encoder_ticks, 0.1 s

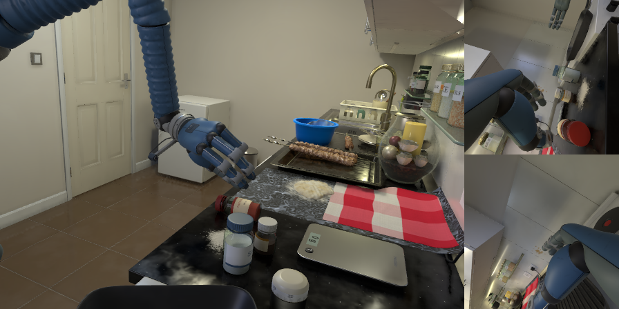R joints 93 48 54 93 85 -38 -83, 791 -130 215, 10 99 7, 100 -10 2, 154, tips 26 -17 196, 37 167 199, 7 168 200, -22 168 194. L joints 121 15 -29 115 -47 89 -23, 711 488 98, 80 14 -59, -49 72 -49, 69, tips 26 -27 198, 42 -122 200, 11 -122 199, -18 -65 106. Torso joints 320. Camera 994 -263 401, -37 89 -28, 91 40 8
3111,2592,2661,3101,3016,1616,1098,154,26,-17,196,37,167,199,7,168,200,-22,168,194,3426,2215,1713,3351,1512,3060,1781,69,26,-27,198,42,-122,200,11,-122,199,-18,-65,106,320

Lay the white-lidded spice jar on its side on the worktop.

3111,2593,2662,3102,3017,1617,1096,154,26,-17,196,37,167,199,7,168,200,-22,168,194,3471,2205,1746,3377,1568,2977,1865,69,26,-27,198,42,-122,200,11,-123,199,-18,-64,106,320
